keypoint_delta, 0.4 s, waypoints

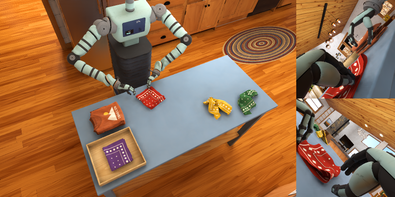R -85 1208 874, 57 79 -24, 73 -62 -31, 32, tips 12 18 104, 18 62 105, 4 62 106. L 36 1237 961, -28 74 -60, 32 67 67, 0, tips 12 -36 105, 19 -41 105, 4 -39 106. Base. Camera 2098, 2 82 57, 100 -3 0

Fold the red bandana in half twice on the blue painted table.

R500500501496503500503498498t500500500i500500500m500500500 L503500500500503503496497497t502485495i498508497m500505497 B499500500
